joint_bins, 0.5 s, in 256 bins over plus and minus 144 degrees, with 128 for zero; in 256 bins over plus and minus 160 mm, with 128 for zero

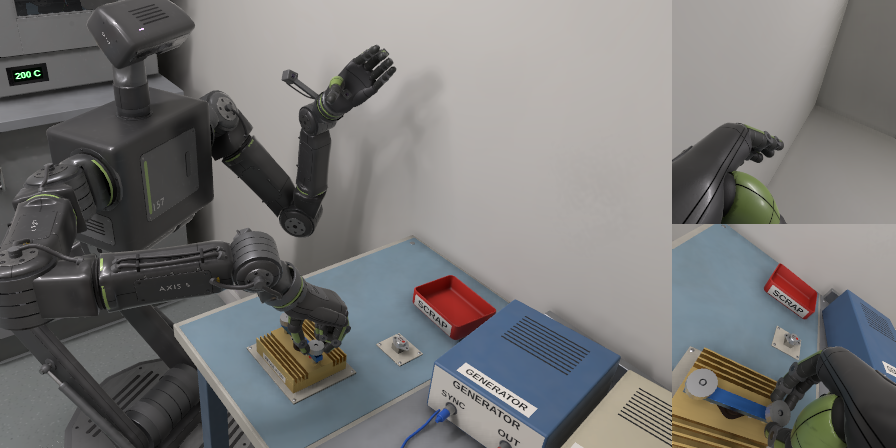R joints 103 53 -97 93 106 -57 -14, 532 -198 70, 0 -1 -100, 62 79 -1, 18, tips 16 30 123, 24 63 125, 6 63 125, -9 41 58, -22 41 52. L joints 35 15 1 138 32 -36 70, 418 144 393, 45 -83 33, -49 -53 -70, 96, tips 15 12 123, 21 -106 124, 4 -106 125, -13 -107 122, -28 -104 102. Torso joints 296. Base. Camera 860 -874 756, -35 78 -52, 90 44 5

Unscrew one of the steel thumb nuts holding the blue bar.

122 114 135 100 145 97 73 8 127 128 128 127 128 128 128 127 128 127 129 128 128 129 127 128 128 128 128 128 128 128 255 128 128 128 128 128 128 128 128 128 128 128 128 128 128 128 127 128 128 128
